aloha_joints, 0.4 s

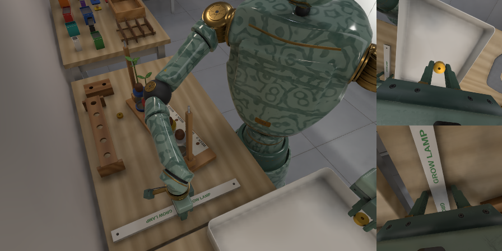R joints 72 19 -76 72 95 -103 -63, 554 -110 14, 0 0 -100, -56 -83 0, 58. L joints 103 63 -80 113 141 -126 67, 450 308 261, 0 0 -100, 46 89 0, 27. Torso joints 279. Base. Camera 824 99 821, -55 -35 -76, -53 85 -1
[1.795, 1.102, -1.397, 1.971, 2.456, -2.199, 1.177, 0.25, 1.249, 0.327, -1.331, 1.253, 1.667, -1.796, -1.097, 0.52, 0.279, 0.000, 0.000, 0.000]

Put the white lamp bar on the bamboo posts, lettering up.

[1.795, 1.102, -1.397, 1.971, 2.457, -2.200, 1.178, 0.17, 1.250, 0.328, -1.331, 1.253, 1.670, -1.798, -1.096, 0.21, 0.279, 0.000, 0.000, 0.000]
